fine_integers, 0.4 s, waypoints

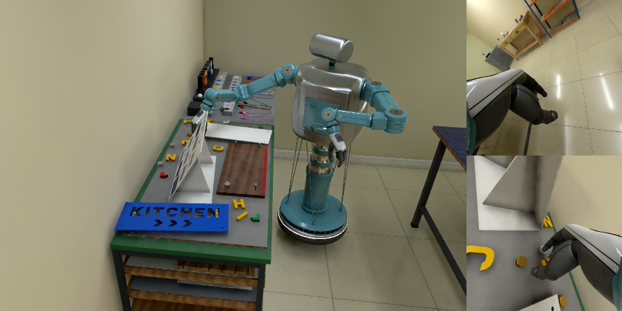R 589 -496 903, -3 1 -100, 96 -26 -3, 26, tips 15 18 125, 15 75 125, 6 43 75. L 467 226 937, 0 0 -100, -46 -89 0, 24, tips 16 -19 125, 15 -74 126, 7 -43 74. Base. Camera 1955 671 1820, -71 -49 -50, -58 82 2
58939,-49600,90313,-24777,-18915,285,2594,1487,1837,12465,1511,7541,12548,610,4319,7452,46750,22626,93665,30504,-7509,-14,2412,1553,-1944,12452,1528,-7382,12573,664,-4330,7397,0,0,0

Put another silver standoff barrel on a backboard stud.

64396,-52852,88521,-25650,-18097,17,2552,1459,1803,12443,1495,7557,12549,608,4370,7449,46754,22634,93657,30496,-7506,-19,2473,1562,-1935,12454,1529,-7381,12571,662,-4409,7340,0,0,0
